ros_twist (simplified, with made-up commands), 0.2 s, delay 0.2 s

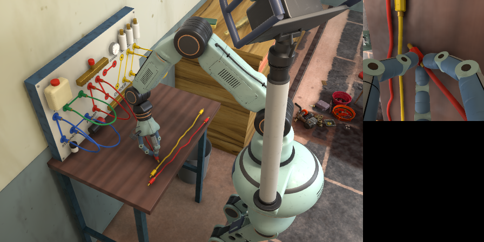R 384 128 868, -36 23 -90, 77 -48 -43, 7, tips 0 -16 147, 9 3 145, -8 3 145. Base. Camera -132 911 1948, 32 -64 -70, -89 -45 1

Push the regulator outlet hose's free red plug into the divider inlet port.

twist: {linear: {x: 0.000, y: 0.000, z: 0.008}, angular: {x: 0.00, y: 0.00, z: 0.00}}
gripper: {position: 0.000}
thumb: {thumb_x: 0.000, thumb_y: 0.000, thumb_z: 0.000}
index: {index_x: 0.000, index_y: 0.000, index_z: 0.000}
middle: {middle_x: 0.000, middle_y: 0.000, middle_z: 0.000}
cmd_vel: {linear: {x: 0.000, y: 0.000}, angular: {z: 0.00}}
